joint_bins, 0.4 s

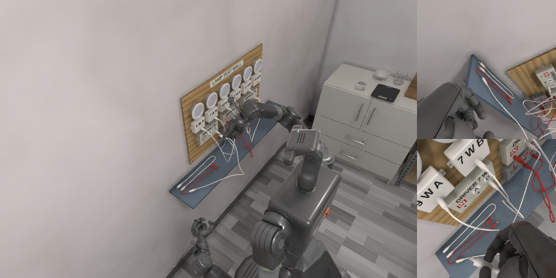R joints 88 41 -54 113 81 -100 146, 462 -104 1200, 23 76 -61, 43 -64 -64, 0, tips 18 35 106, 19 55 108, 6 45 63, -10 43 56, -22 42 51. L joints -20 19 28 130 91 -69 49, 314 204 1009, 7 -100 -6, -94 -9 32, 9, tips 18 -30 106, 17 -65 108, 6 -43 74, -10 -40 66, -21 -39 60. Torso joints 336. Base. Camera -172 703 2149, 49 -54 -68, -77 -64 -5

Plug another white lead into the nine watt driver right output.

111 182 151 118 156 127 118 0 128 121 132 127 133 133 128 128 127 128 128 127 128 128 128 128 128 128 128 128 128 128 25 128 128 128 128 128 128 128 128 128 128 128 128 128 128 128 128 128 128 128
